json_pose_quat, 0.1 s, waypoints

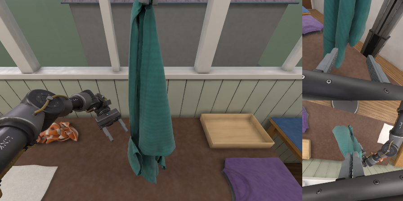R 408 3 812, -7 14 -99, -42 89 16, 4. L 531 149 289, -73 -61 -31, -64 77 0, 66. Base. Head 0 40. Camera 135 0 827, 77 0 -64, 0 -100 0
{"right": {"position": [0.408, 0.003, 0.812], "rotation": [0.016, 0.218, -0.973, -0.077], "gripper": 0.004}, "left": {"position": [0.531, 0.149, 0.289], "rotation": [0.552, 0.277, -0.760, 0.201], "gripper": 0.066}, "base": [0.000, 0.000, 0.000], "head": [-0.002, 0.699]}

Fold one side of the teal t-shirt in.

{"right": {"position": [0.408, 0.003, 0.813], "rotation": [0.015, 0.219, -0.973, -0.077], "gripper": 0.000}, "left": {"position": [0.531, 0.149, 0.290], "rotation": [0.550, 0.281, -0.760, 0.203]}, "head": [-0.002, 0.682]}
